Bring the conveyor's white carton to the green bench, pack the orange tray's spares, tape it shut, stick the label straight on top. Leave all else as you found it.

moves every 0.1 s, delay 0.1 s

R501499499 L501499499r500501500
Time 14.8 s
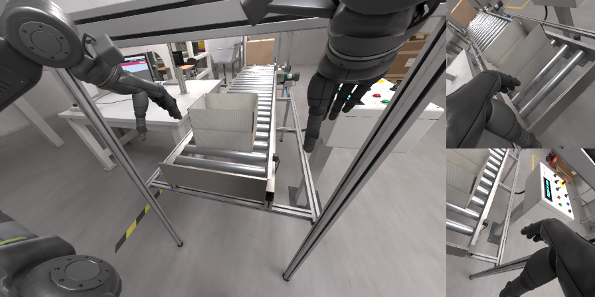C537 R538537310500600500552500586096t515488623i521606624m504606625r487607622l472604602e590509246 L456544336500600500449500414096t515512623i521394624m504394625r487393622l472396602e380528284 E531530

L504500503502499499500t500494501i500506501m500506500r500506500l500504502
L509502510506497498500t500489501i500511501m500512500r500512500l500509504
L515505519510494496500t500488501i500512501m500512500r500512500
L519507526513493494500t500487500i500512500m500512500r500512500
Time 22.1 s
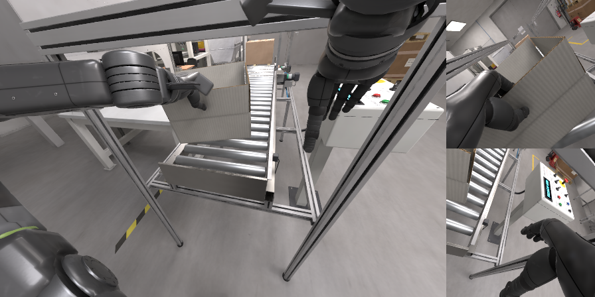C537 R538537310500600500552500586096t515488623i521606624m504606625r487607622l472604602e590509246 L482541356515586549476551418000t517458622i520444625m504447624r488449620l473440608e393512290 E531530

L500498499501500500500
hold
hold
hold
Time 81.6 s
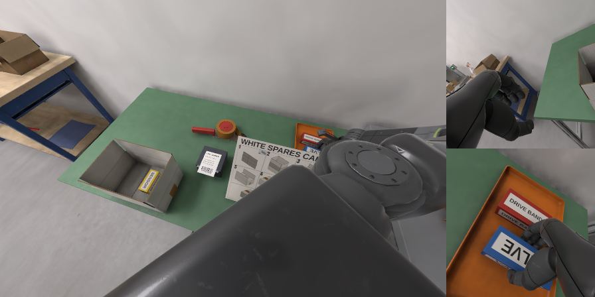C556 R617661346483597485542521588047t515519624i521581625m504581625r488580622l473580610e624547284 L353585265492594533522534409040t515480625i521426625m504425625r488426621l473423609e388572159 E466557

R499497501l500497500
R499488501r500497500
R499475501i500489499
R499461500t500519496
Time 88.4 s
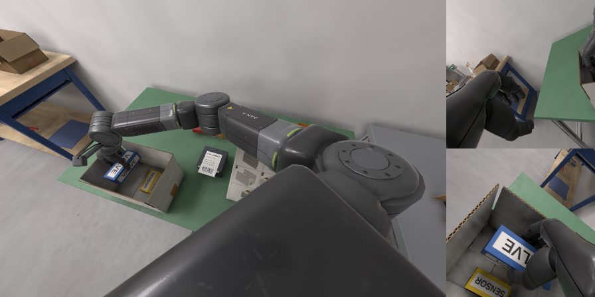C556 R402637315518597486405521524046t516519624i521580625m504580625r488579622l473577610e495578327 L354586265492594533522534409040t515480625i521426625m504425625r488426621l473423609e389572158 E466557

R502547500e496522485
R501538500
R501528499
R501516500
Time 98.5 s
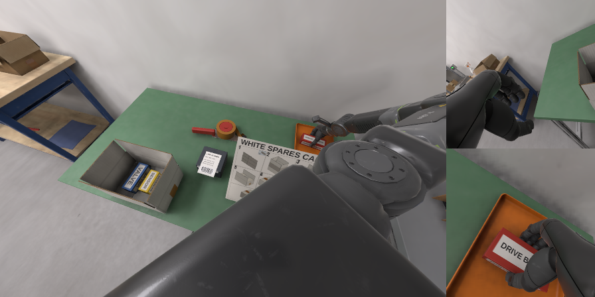C556 R620663370485598488538517591051t516514624i521579625m504579625r488578622l472589609e617551305 L353586265492594533522534409040t515480625i521426625m504425625r488426622l473423609e388572158 E466557

hold
R499488501l500501500
R499474501
R500460500
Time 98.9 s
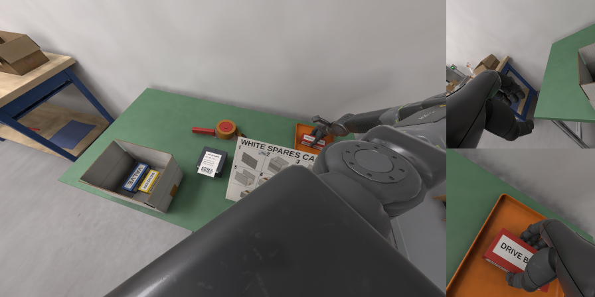C556 R620662370485598487538518591051t516514625i521579626m504579625r488578622l473588610e617550304 L353586265492594533522534409040t515480625i521426625m504425625r488426621l473423609e388572158 E466557

R499451499
R499443500
R497439501t499521496i500488498
R493438501
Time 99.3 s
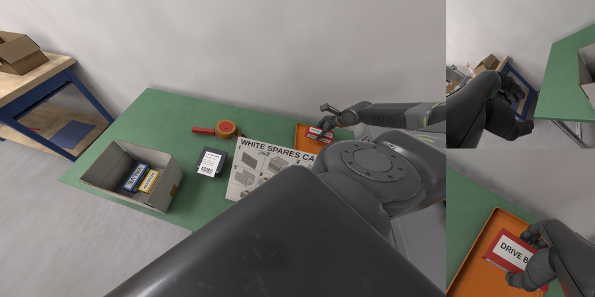C556 R620644370485598488538517591051t516514625i521579626m504579625r488578622l473588610e622545291 L353586265492594533522534409040t515480625i521426625m504425625r488426621l473423609e388572158 E466557

R485441501499498500500
R469454500498492499500
R453467501496486498500e500498498
R442480500495483497500
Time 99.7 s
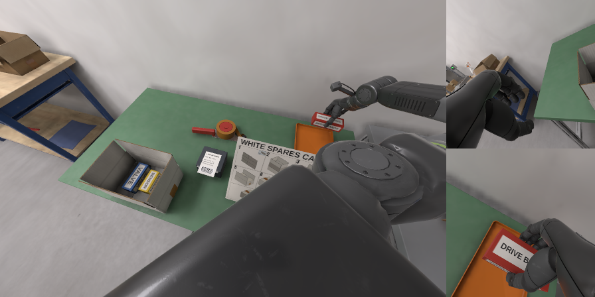C556 R615622370486598486535518592050t515513624i521579625m504579625r488578622l473588610e623540282 L353586265492594533522534409040t515480625i521426625m504425625r488426621l473423609e388572159 E466557

R437486501495482497500
R436490500495482498500
R436490500495482498500
R436490500495482498500
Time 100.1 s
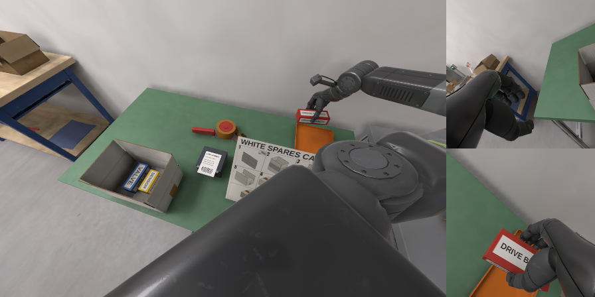C556 R592616369494597478513523596050t515514624i521579625m504579625r488578622l473588610e623540288 L353585265492594533522534409040t515480625i521426625m504425625r488426621l473423609e388572158 E466557

R436490500496483497500
R436490500496483497500
R436489500495483498500
R436490499495482498500
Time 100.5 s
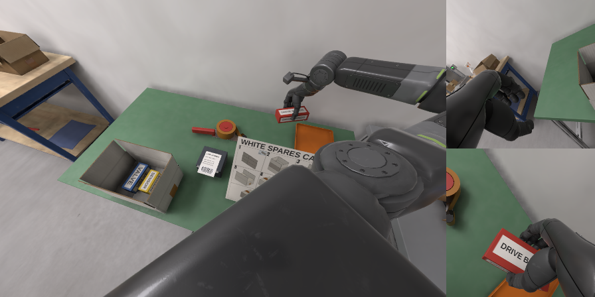C556 R568612369504596472492528596050t515514624i521579625m504579625r488578622l473588610e619543300 L353585265492594533522534409040t515480625i521426625m504425625r488426621l473423609e388572158 E466557

R436490498495482498500
R436491494496482498500
R437492490498483499500
R439494485501482502500
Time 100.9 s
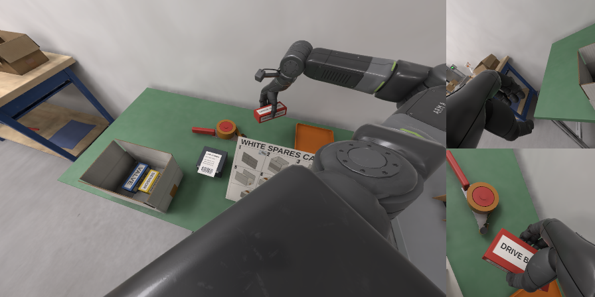C556 R541608366515594468468535588050t515514624i521579625m504579625r488578622l473588610e607551320 L353586265492594533522534409040t515480625i521426625m504425625r488426621l473423609e388572158 E466557

R441495481504481504500
R442497476506480506500
R443498473506481507500e477507521
R444498472506481507500
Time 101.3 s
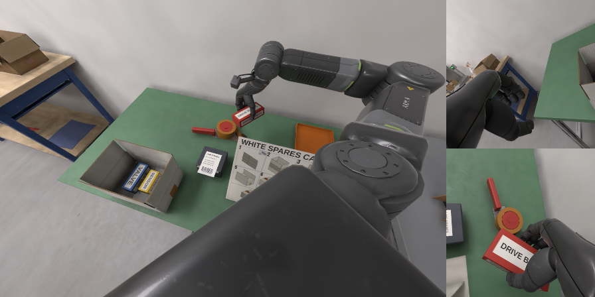C556 R521606360518596477447529580050t515514624i521579625m504579625r488578622l473588610e600554328 L353586265492594533522534409040t515480625i521426625m504425625r488426621l473423609e388572158 E466557

R444498472506481507500
R444499472506481506500
R444499472506481506500
R444499474505482506500
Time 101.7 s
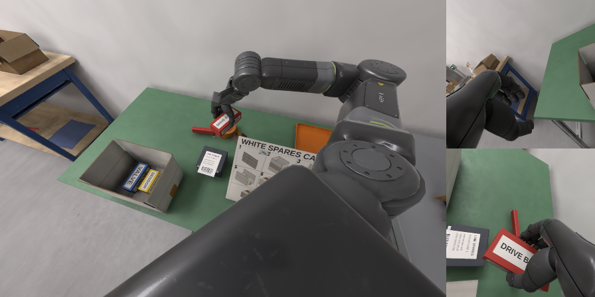C556 R499606350514598489426518565050t515514624i521579625m504579625r488578622l473588610e589558336 L353585265492594533522534409040t515480625i521426625m504425625r488426621l473423609e388572158 E466557

R443499476503484505500e453509522
R443500478501489503500
R442500479499493501500
R442500480497495500500
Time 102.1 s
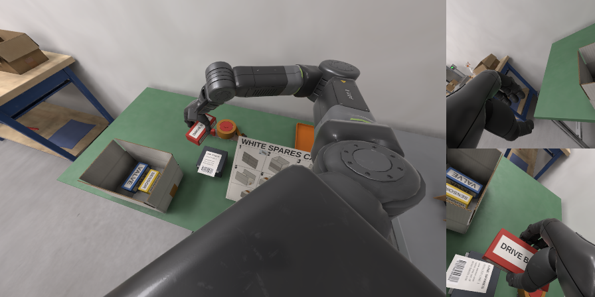C556 R473606339510599496413511548050t515514624i521579625m504579625r488578622l473588610e564563347 L354585265492594533522534409040t515480625i521426625m504425625r488426621l473423609e388572158 E466557

R442500481497495500500
R442500481497496500500
R442500481498496500500
R441500481497495500500e439500495
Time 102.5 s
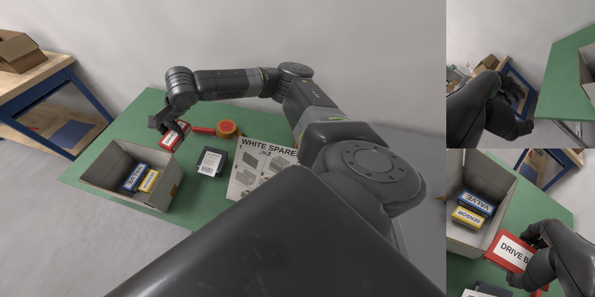C556 R453606332511599493410513542050t515514624i521579625m504579625r488578622l473588610e546565349 L354585265492594533522534409040t515480625i521426625m504425625r488426621l473423609e389572158 E466557

R442500481497495500500e441497491
R442500481497495500500
R443500481498495500500
R441500481498495501500
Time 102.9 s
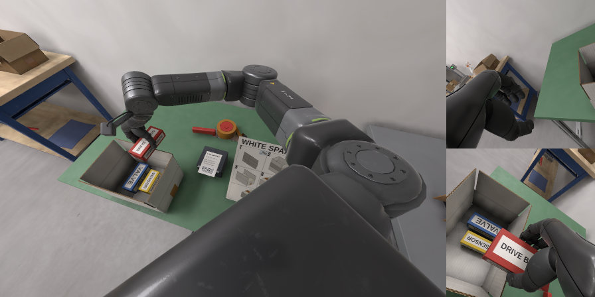C556 R430607325513599490408516536050t515514624i521579625m504579625r488578622l473588610e522565346 L354586265492594533522534409040t515480625i521426625m504425625r488426621l473423609e389572158 E466557

R444499482498496501500
R452499485498497501500
R462499488498497501500
R479499494
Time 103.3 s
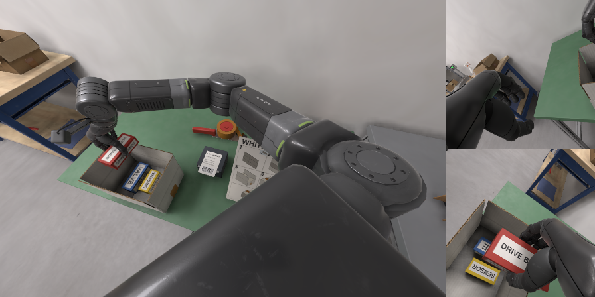C556 R408608317514598487406517529050t515514624i521579625m504579625r488578622l473588610e501565336 L354586265492594533522534409040t515480625i521426625m504425625r488426622l473423609e389572158 E466557

hold
R501498501
hold
hold
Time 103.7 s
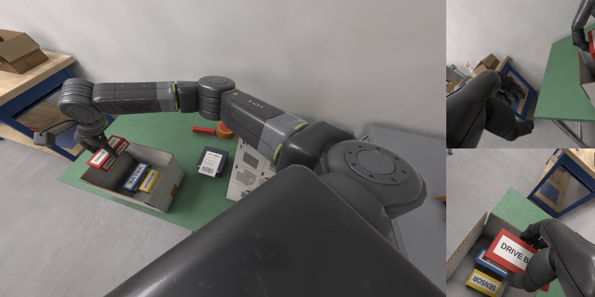C556 R403608316514598486405517528050t515514624i521579625m504579625r488578622l473588610e496565333 L354586265492594533522534409040t515480625i521426625m504425625r488426621l473423609e389572158 E466557

hold
hold
R503499499
R503498499
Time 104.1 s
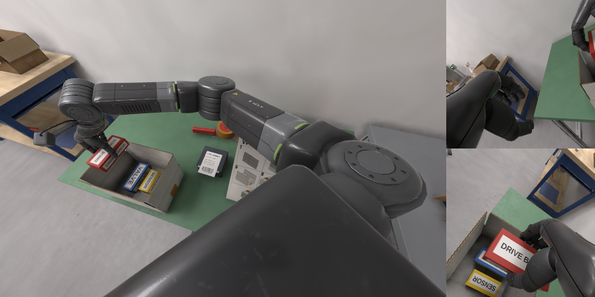C556 R402608316513598486405517528050t515514624i521579625m504579625r488578622l473588610e496565333 L354586265492594533522534409040t515480625i521426625m504425625r488426621l473423609e389572158 E466557

hold
hold
hold
R500512500500499500500
R498526500500498500500e496510495
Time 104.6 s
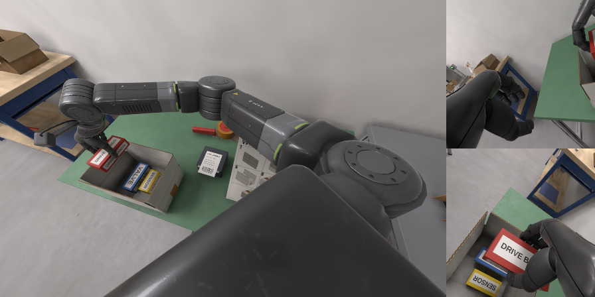C556 R403608316513598486405517528050t515514624i521579625m504579625r488578622l473588610e497565333 L354586265492594533522534409040t515480625i521426625m504425625r488426621l473423609e389572158 E466557

R499540499e496518493
R499544499e497521492
R501548499e498525491
R501548500e499523491
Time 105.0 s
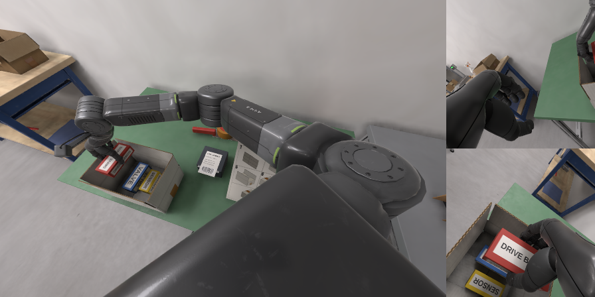C556 R402621315514598486405517526050t515514624i521579625m504579625r488578622l473588610e496571331 L354586265492594533522534409040t515480625i521426625m504425625r488426621l473423609e389572158 E466557

R502548500
R502547500
R502538500
R501528499
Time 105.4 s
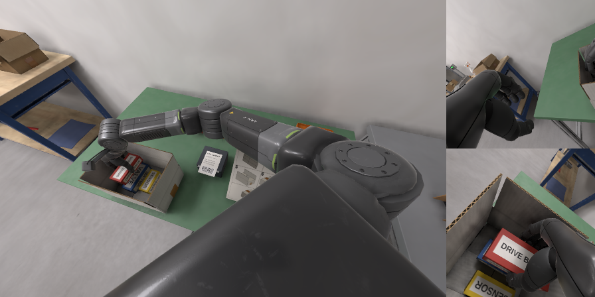C556 R402640316514598486405517526050t515514624i521579625m504579625r488578622l473588610e496580328 L354585265492594533522534409040t515480625i521426625m504425625r488426621l473423609e389572158 E466557

R501517499
R501511500
R501505500
hold
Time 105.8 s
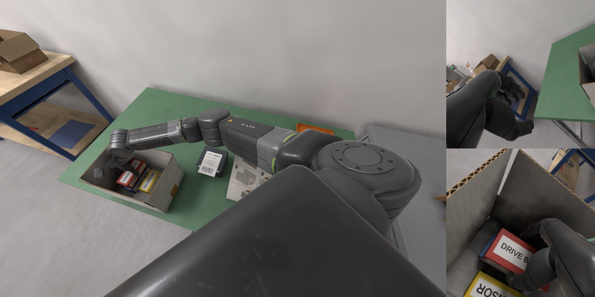C556 R402649315514598487405517526050t515514624i521579625m504579625r488578622l473588610e496584325 L354585265492594533522534409040t515480625i521426625m504425625r488426621l473423609e389572158 E466557

hold
hold
R501499500t500510499i499494499m500497499r501499500 L508509505501505501500t500505500i500494500m500495500r500494500l500495500
Rt501500500i500499500m500499500r500499500l500501500 L516520511502510501500t500511500i500489500m500490500r500489500l500491500
